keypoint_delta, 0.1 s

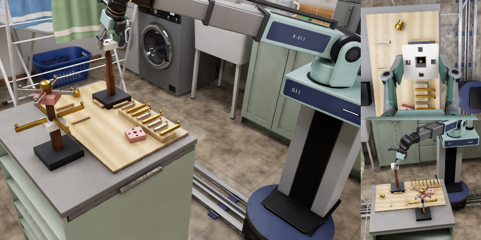R -246 385 1118, -32 89 33, 72 1 69, 55. Base. Camera 635, 2 53 85, 100 -4 0

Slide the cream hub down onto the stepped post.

R501522500506500506492500493
